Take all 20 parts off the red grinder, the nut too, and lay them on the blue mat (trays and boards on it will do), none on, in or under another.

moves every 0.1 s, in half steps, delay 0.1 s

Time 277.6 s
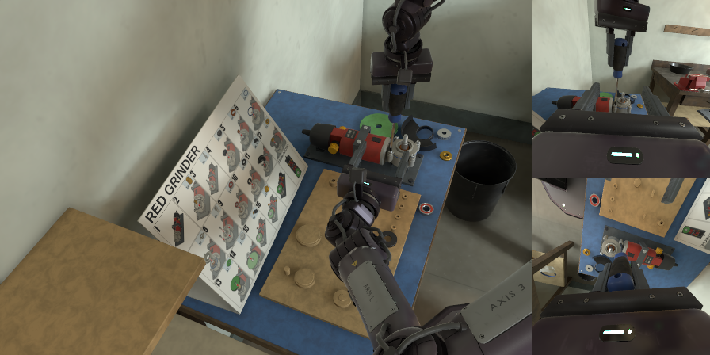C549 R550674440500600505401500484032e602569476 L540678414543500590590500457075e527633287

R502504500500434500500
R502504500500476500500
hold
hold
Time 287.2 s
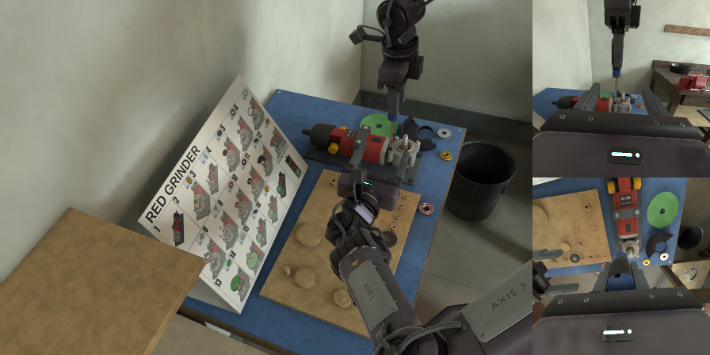C549 R550674440505600498527500596032e602571477 L540678414543499590590500457075e527633287

R502506501499382502500e490498492
R502506501498382500500
R502506500498380500500e493500496
R502506500498380500500e496504501
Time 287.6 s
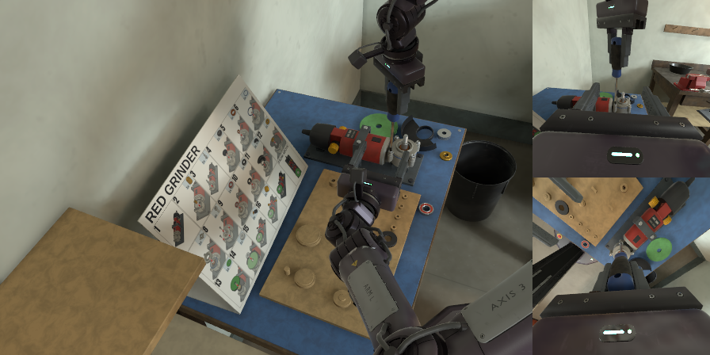C549 R550674440505600502442501582032e601569476 L540678414543500590590500457075e527633287

R502506500498382500500
R502506500498382500500
R502506500498382500500
R502506500498382500500
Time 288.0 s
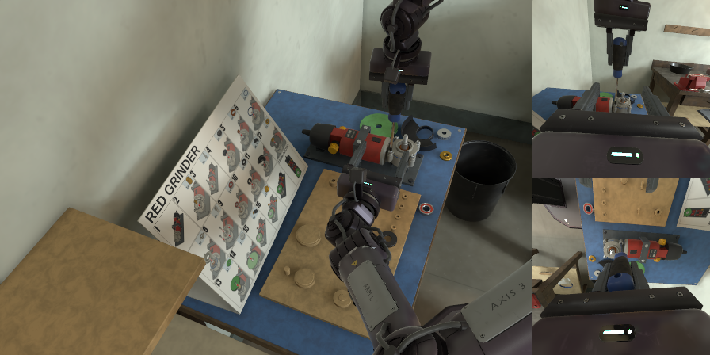C549 R550674440501600505400501507032e601567475 L540678414543500590590500457075e527633287

R502506500500390500500
R501506498500430500500
hold
R504506499
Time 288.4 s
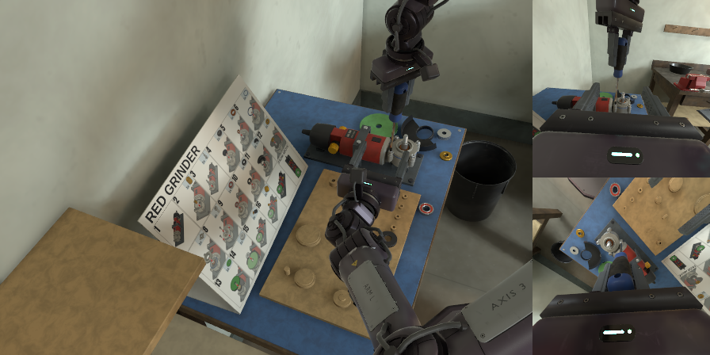C549 R549674440498600505410501457032e601565474 L540678414543500590590500457075e527633287

hold
R504504499498502500500
R504498499500524500500
R504492499500554500500
